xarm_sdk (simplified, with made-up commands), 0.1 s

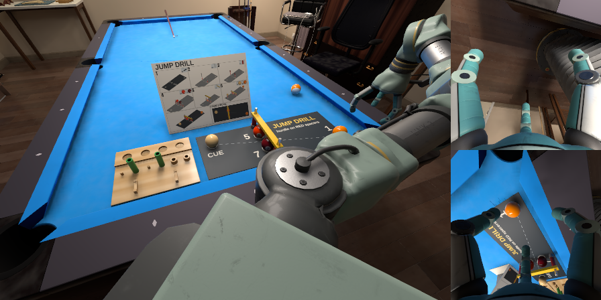R -125 -801 185, -1 -6 -100, 21 98 -6, 95, tips 0 -55 147, 49 28 147, -48 27 147. L 396 238 225, 0 0 -100, 0 -100 0, 142, tips 0 82 147, 71 -41 147, -71 -41 147. Base. Head -60 47. Camera 62 -71 557, 34 -59 -73, -87 -50 0
right.set_servo_cartesian([-124.5, -801.3, 185.4, -176.7, 0.2, 168.0])
right.set_gripper_position(568)
right.move_thumb(0.0, -55.2, 146.6)
right.move_index(48.7, 27.9, 146.7)
right.move_middle(-47.9, 27.4, 146.7)
left.set_servo_cartesian([395.9, 238.3, 225.3, -179.9, 0.1, 0.0])
left.set_gripper_position(850)
left.move_thumb(0.0, 82.0, 146.6)
left.move_index(71.1, -41.0, 146.5)
left.move_middle(-71.1, -41.0, 146.5)
base.move(0.0, 0.0, 0.0)
head.move(-60.2, 47.0)

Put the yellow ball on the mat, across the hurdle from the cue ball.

right.set_servo_cartesian([-147.2, -776.4, 198.7, -180.0, 0.0, 168.0])
right.set_gripper_position(569)
right.move_index(48.4, 27.6, 146.7)
right.move_middle(-48.2, 27.5, 146.7)
left.set_servo_cartesian([395.8, 238.5, 225.5, -179.9, 0.0, 0.0])
base.move(0.0, -0.1, 0.0)
